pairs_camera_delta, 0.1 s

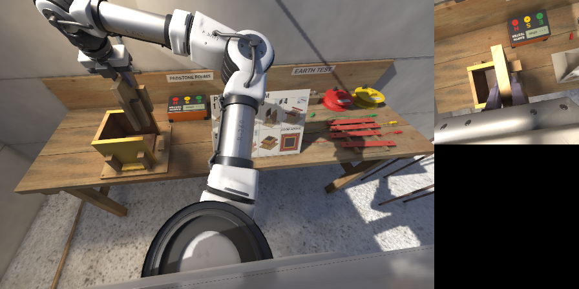R -299 -202 512, -4 27 96, 99 -9 6, 18. Base. Camera 647, 0 -60 -80

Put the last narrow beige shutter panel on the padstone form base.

position x=+0 y=+4 z=+6 rotation rx=-0.1 ry=+0.0 rz=+0.0 grip=-18
